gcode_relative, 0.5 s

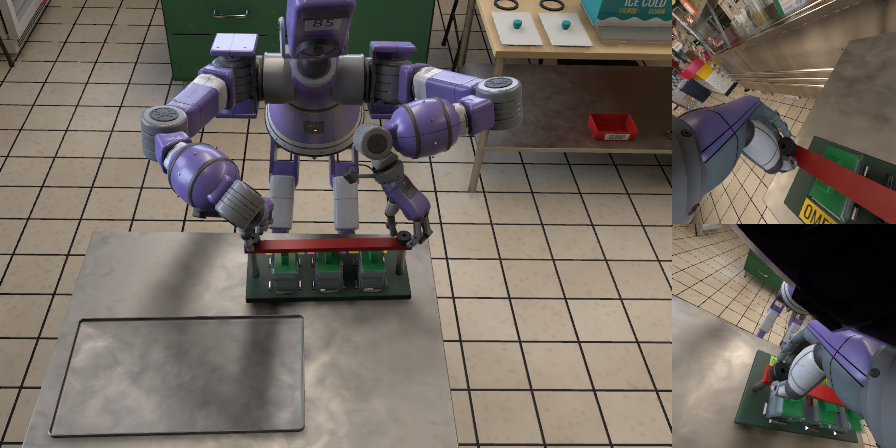R 498 -122 958, -1 1 -100, -99 16 1, 34, tips 15 22 124, 24 70 125, 6 71 125, -10 40 66. L 487 196 958, 0 -1 -100, -57 -82 1, 31, tips 15 -23 125, 24 -68 125, 6 -70 125, -10 -40 66. Base. Camera 1535 15 2019, -71 2 -70, 1 100 3

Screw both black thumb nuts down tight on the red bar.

T1 G91 G1 X0.6 Y-0.3 Z0.2 A0.2 B0.1 C9.2 S26.1
T1 M100 (thumb) 0.2 -1.4 0.2
T1 M100 (index) 0.1 -6.0 -0.3
T1 M100 (middle) 0.0 -6.3 0.0
T2 G91 G1 X-0.3 Y0.1 Z0.1 A0.4 B-0.1 C9.0 S11.0
T2 M100 (thumb) 0.2 -5.6 -1.2
T2 M100 (index) -0.5 2.3 -0.1
T2 M100 (middle) 0.0 2.9 -0.5
